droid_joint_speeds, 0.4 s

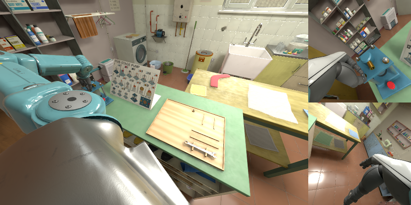R joints 94 102 -81 129 -110 70 -135, 371 -450 1142, 0 0 -100, 97 -24 0, 96, tips 15 -12 123, 21 106 124, 4 106 125. L joints 77 123 -98 92 59 -67 97, 78 778 1037, 0 0 -100, 41 -91 0, 2, tips 16 -35 124, 16 -58 126, 6 -45 63. Torso joints 398. Base. Head 53 45. Camera 90 65 1457, 43 57 -70, 80 -60 0

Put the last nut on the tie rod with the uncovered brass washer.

[0.00, 0.00, 0.00, 0.00, 0.00, 0.00, 0.00, 0.00, 0.000, 0.000, 0.000, 0.000, 0.000, 0.000, 0.000, 0.000, 0.000, 0.00, 0.00, 0.00, 0.00, 0.00, 0.00, 0.01, 0.96, -0.004, 0.030, 0.008, -0.005, -0.032, 0.009, 0.000, 0.000, 0.000, 0.000, 0.000, 0.000, 0.000, 0.00, 0.00]
